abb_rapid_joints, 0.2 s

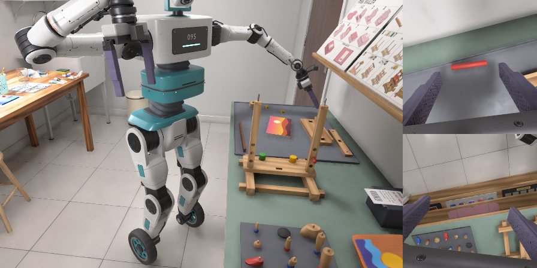R joints 150 88 -112 121 -70 114 -157, 313 -394 1149, 14 3 -99, -26 97 0, 128. L joints 87 85 -125 61 -67 23 -4, 432 766 840, 50 27 -82, 49 -87 1, 94. Torso joints 397. Base. Camera 961 -850 1379, -59 68 -44, 74 67 3
T_ROB_R: MoveAbsJ [150.5,87.8,-112.0,121.2,-69.7,113.6,-157.1], vmax, fine, tool0;
T_ROB_R: g_MoveTo 128.0;
T_ROB_L: MoveAbsJ [87.0,85.5,-124.8,60.8,-66.8,22.7,-3.6], vmax, fine, tool0;
T_ROB_L: g_MoveTo 93.7;
Set_torso [396.7];
Set_base [0.0,0.0,0.0];

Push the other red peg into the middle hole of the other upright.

T_ROB_L: MoveAbsJ [80.5,77.9,-121.6,49.1,-52.1,24.3,-14.7], vmax, fine, tool0;
Set_base [0.0,-0.1,0.0];
